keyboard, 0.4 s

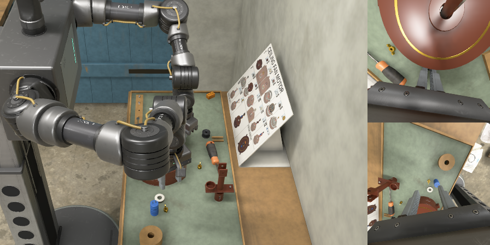R -2 1084 895, 0 100 0, -85 0 -53, 46. L 34 1224 1210, 0 100 0, -73 0 68, 8. Base. Camera 1294, 2 69 73, 100 -4 0

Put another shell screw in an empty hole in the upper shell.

L> r1 z13
